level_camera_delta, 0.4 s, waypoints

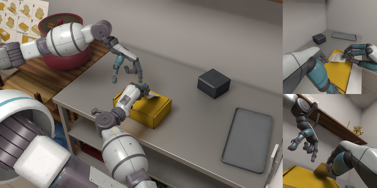R -15 942 1069, 49 53 70, 42 -84 35, 0, tips 22 49 153, 30 65 154, 6 68 154. L -82 940 1166, -5 87 -49, -97 -15 -18, 68, tips 21 2 153, 22 -118 155, 9 -55 93. Base. Camera 1085, -1 66 75, 100 2 0

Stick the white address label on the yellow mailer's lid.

R493528489500500500500t501506498i499495498m500498499 L517517471500500500499t500500500i500500500m500500499 B500500500
